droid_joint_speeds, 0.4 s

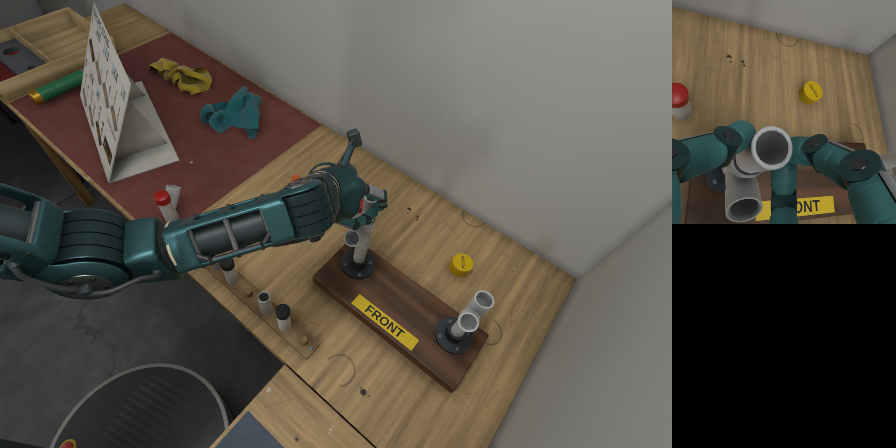R joints 49 32 70 50 -73 59, 562 -404 271, 56 -44 -70, -61 -79 1, 16, tips 0 -32 154, 7 4 152, -8 5 152. Torso joints 831. Base. Camera 119 -510 832, 54 22 -81, 44 -90 6

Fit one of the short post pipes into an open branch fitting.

[0.00, 0.00, -0.05, 0.01, 0.03, -0.04, 0.99, 0.000, 0.000, 0.000, 0.000, 0.000, 0.000, 0.000, 0.000, 0.000, 0.000, 0.000, 0.000, 0.000]
